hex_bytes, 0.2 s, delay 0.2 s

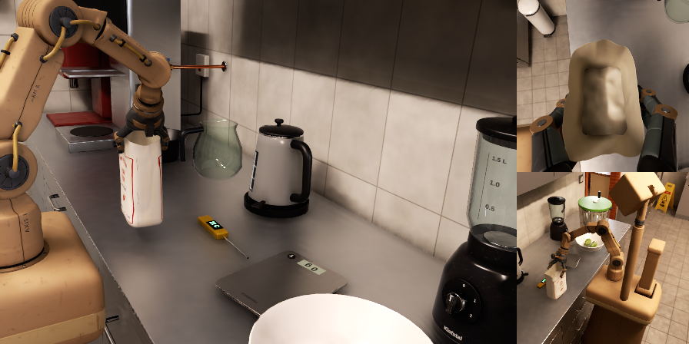R -246 304 1034, -25 82 51, 90 0 44, 70, tips 0 -42 122, 10 42 123, -10 42 123. Camera 1416, 2 32 95, 100 -5 0

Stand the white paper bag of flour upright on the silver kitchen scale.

6639306F976A8078E87A5800800800800800800800800800
